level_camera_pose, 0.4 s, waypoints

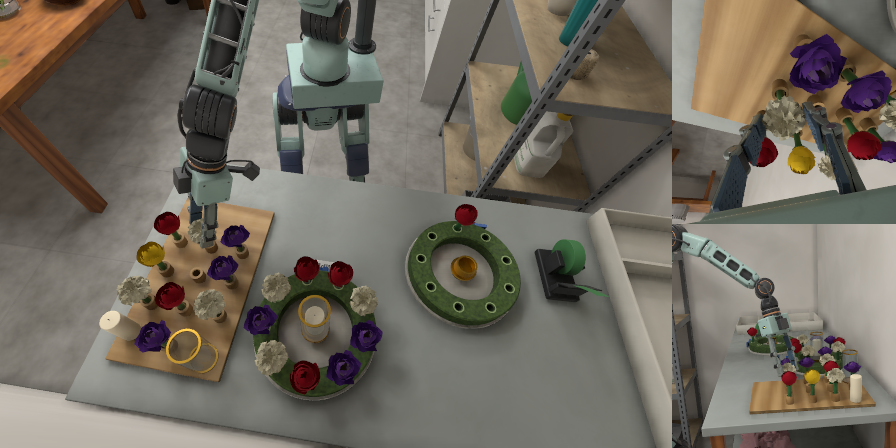R -260 611 363, -30 94 -18, 53 1 -85, 55. Base. Camera 716, 4 85 53, 100 -4 0
R435653341470594482553501415055 B500500500

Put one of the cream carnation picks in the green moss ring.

R435650341470594482553501415052
